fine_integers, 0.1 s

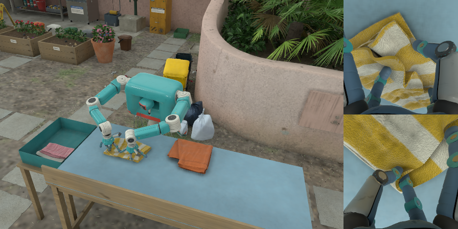R 523 -98 832, -14 -1 -99, 98 12 -14, 0, tips 0 -4 124, 75 0 121, 0 3 127, -75 0 122. L 508 90 837, -24 -7 -97, 94 22 -25, 48, tips 0 31 123, 94 0 111, 0 -30 124, -94 0 111. Base. Camera 1709 849 2095, -78 -32 -54, -41 91 5
52254,-9764,83170,-20225,-22752,1514,0,0,-432,12420,7538,0,12142,0,323,12675,-7508,0,12155,50798,8965,83655,-18562,-23361,3062,4767,0,3075,12324,9356,0,11091,0,-3032,12369,-9355,0,11094,0,0,0

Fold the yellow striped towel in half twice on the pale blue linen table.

52273,-9746,83155,-20219,-22756,1505,0,0,2146,10430,7569,0,12134,0,-3744,9347,-7518,0,12147,50837,8916,83330,-18774,-23829,2271,4753,0,3085,12322,9651,0,10802,0,-3049,12367,-9604,0,10844,-9,1,-2
